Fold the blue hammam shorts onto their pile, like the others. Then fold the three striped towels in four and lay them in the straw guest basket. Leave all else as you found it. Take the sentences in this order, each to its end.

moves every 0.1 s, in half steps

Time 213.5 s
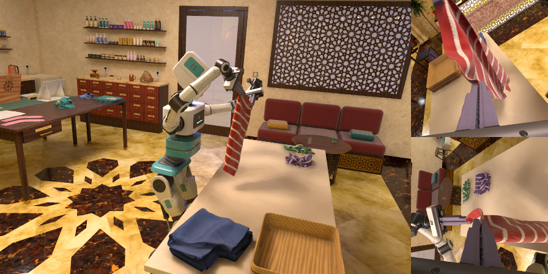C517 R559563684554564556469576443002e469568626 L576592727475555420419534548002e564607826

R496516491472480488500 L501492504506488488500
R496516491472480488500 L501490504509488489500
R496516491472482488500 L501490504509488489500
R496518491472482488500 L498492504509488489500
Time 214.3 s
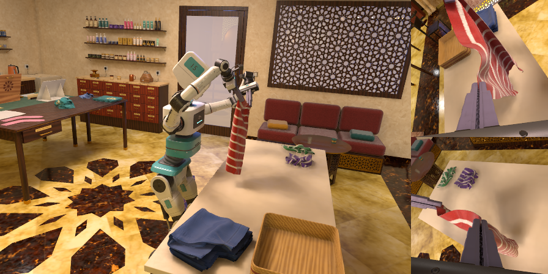C517 R558570680552575541502547412002e470567627 L576588729500566425418543538002e562598828

R496518491472482488500 L498492504507490490500
R497518492472480488500 L499490506506488488500
R497518492472480488500 L499492506509488489500
R498518490472482488500 L498492504509488489500
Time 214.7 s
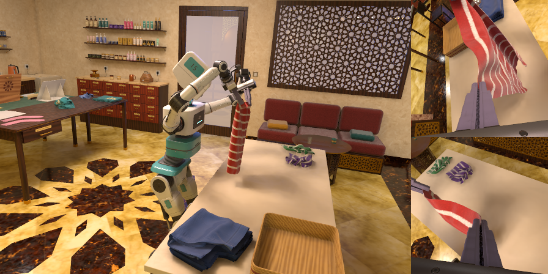C517 R557574679554578532519526405002e469567626 L576586730512570430419547533002e561594828

R498516490474482487500 L498492504509490489500
R499516491474480487500 L499490506507488490500
R498516494474482487500 L499490506507488490500
R499516496475484488500 L499492506507490490500
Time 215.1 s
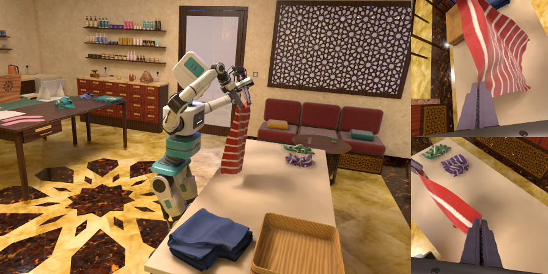C517 R556578677557578524534504406002e468569625 L576584731524573436420552529002e560589827

R499514496477484492500 L498494504506492491500
R499512496480486492500 L500494503504492492500
R499510496484488492500e488500496 L500494503505492494500
R499508496485490493500e489500498 L500494503505494494500
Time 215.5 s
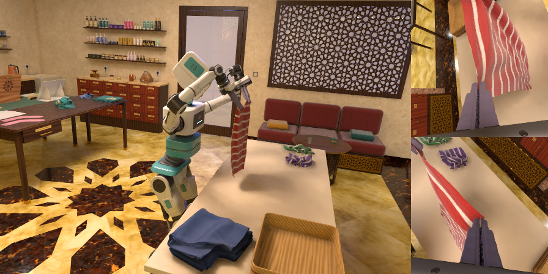C517 R556581676560578518543487411002e467569624 L575583732532574441421556527002e559585826

R498508497489492495500e498504497 L498496501504496495500e493486500
R499506498490496497500e502506496 L500498503502496496500
R502504499493498497500
R500502500496498498500
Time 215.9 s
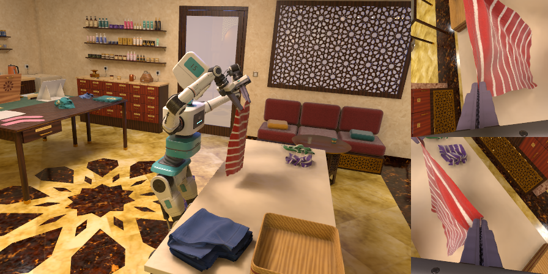C517 R556582675562577515546480414002e467570624 L575582732536574443422557526002e558583825

Re505506497
hold
hold
hold
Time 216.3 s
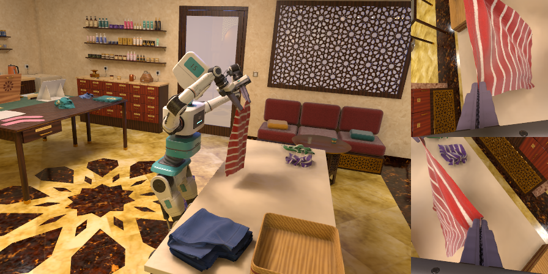C517 R556582675562577515547479414002e467571623 L575582732536574443422557526002e558583826

hold
hold
hold
hold
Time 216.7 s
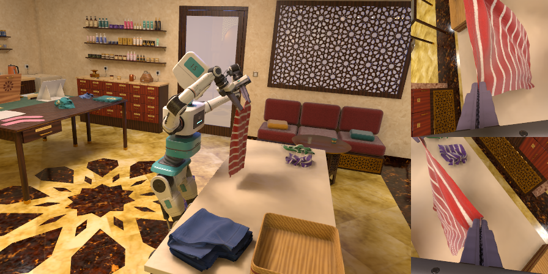C517 R556582675562577515547479414002e467571623 L575582732536574443422557526002e558583826

hold
hold
hold
hold
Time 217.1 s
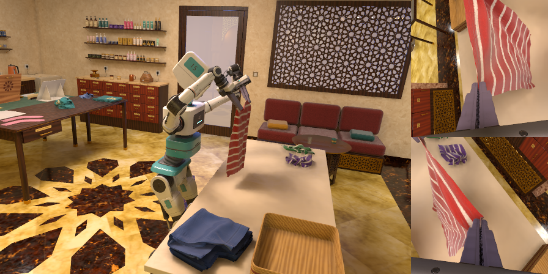C517 R556582675562577515547479414002e467571623 L575582732536574443422557526002e558583826

hold
hold
hold
hold
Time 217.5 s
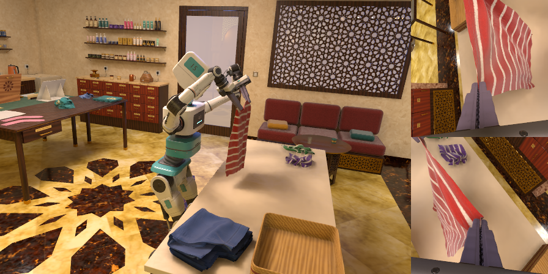C517 R556582675562577515547479414002e467571623 L575582732536574443422557526002e558583826

hold
hold
hold
hold
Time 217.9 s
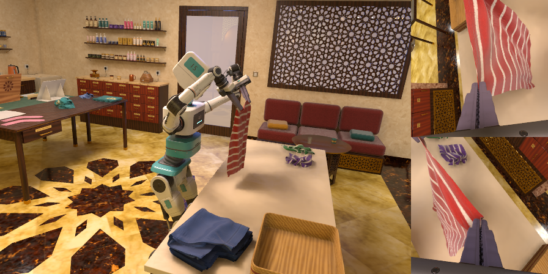C517 R556582676562577515547479414002e467571623 L575582732536574443422557526002e558583826

hold
hold
hold
hold
R496500501 L495500503
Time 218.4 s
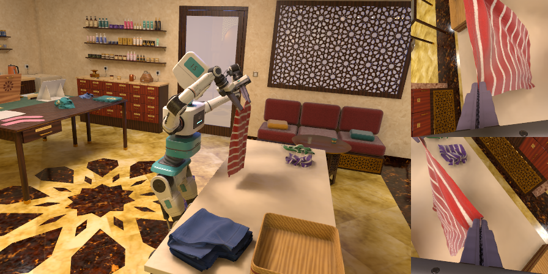C517 R556582675562577515547479414002e467571623 L575582732536574443422557526002e558583826

R490500502500500503500 L489500505503498500500
R477502506500502503500 L479500508
R469502507501504504500 L470502509504500502500
R460504509499504506500 L463502514502498503500
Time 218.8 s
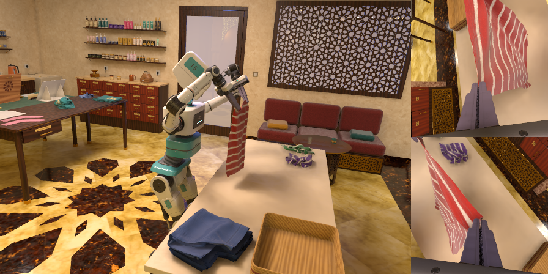C517 R553582677561578515546480414002e466571623 L572582733536575444422557526002e557582826

R456506511500504507500 L458504517505498504500
R452506512501506509500 L455506520506498505500
R452508512500508510500 L454508518507498507500
R460512509500508510500 L460512516507496507500
